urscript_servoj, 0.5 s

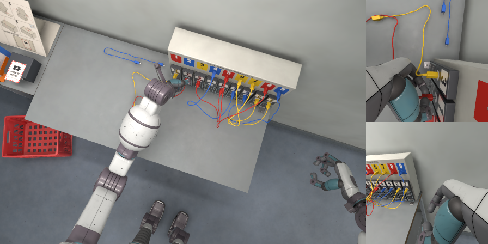R joints 39 71 -35 97 99 -49 19, 651 -403 263, -9 59 -80, 100 5 -7, 13, tips 24 35 133, 26 82 135, 9 55 93. L joints 34 12 -6 90 22 -90 143, 799 207 130, 69 -55 -47, 24 -44 87, 0, tips 21 -42 133, 27 -69 137, 9 -56 79. Torso joints 567. Base. Camera 463 57 1286, 14 7 -99, 43 -90 -1
servoj([0.6851, 1.2358, -0.6153, 1.6902, 1.7240, -0.8575, 0.3305]) # right
rq_move(227) # right
set_thumb([0.024, 0.035, 0.133]) # right
set_index([0.026, 0.082, 0.135]) # right
set_middle([0.009, 0.055, 0.093]) # right
servoj([0.5923, 0.2023, -0.1113, 1.5679, 0.3812, -1.5697, 2.4885]) # left
rq_move(255) # left
set_thumb([0.021, -0.042, 0.133]) # left
set_index([0.027, -0.069, 0.137]) # left
set_middle([0.009, -0.056, 0.079]) # left
set_torso([0.567])
set_base([0.000, 0.000, 0.0000])

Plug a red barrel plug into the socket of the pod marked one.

servoj([0.6873, 1.2306, -0.6175, 1.6845, 1.7219, -0.8608, 0.3294]) # right
set_index([0.025, 0.083, 0.135]) # right
set_middle([0.008, 0.054, 0.093]) # right
servoj([0.6126, 0.2163, -0.1316, 1.5325, 0.4016, -1.5525, 2.5033]) # left
set_thumb([0.029, -0.071, 0.116]) # left
set_index([0.034, -0.040, 0.115]) # left
set_base([0.000, 0.000, 0.0003])
